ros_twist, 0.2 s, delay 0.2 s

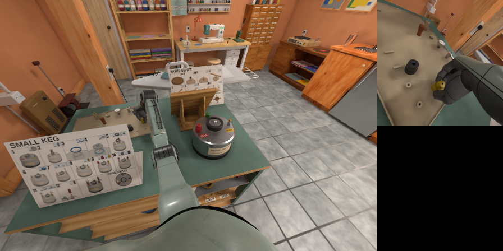R 611 562 30, 0 0 -100, 36 93 0, 22, tips 20 36 148, 30 78 150, 8 76 150, -13 49 74. Base. Head 21 45. Camera 106 30 638, 66 25 -71, 36 -93 0

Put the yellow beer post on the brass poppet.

twist: {linear: {x: 0.000, y: 0.001, z: 0.029}, angular: {x: 0.00, y: 0.00, z: 0.00}}
gripper: {position: 0.007}
thumb: {thumb_x: 0.000, thumb_y: 0.000, thumb_z: 0.000}
index: {index_x: 0.000, index_y: 0.000, index_z: 0.000}
middle: {middle_x: 0.000, middle_y: -0.005, middle_z: 0.002}
ring: {ring_x: 0.000, ring_y: 0.000, ring_z: -0.005}
cmd_vel: {linear: {x: 0.000, y: 0.000}, angular: {z: 0.00}}
head: {pan: 0.00, tilt: 0.00}
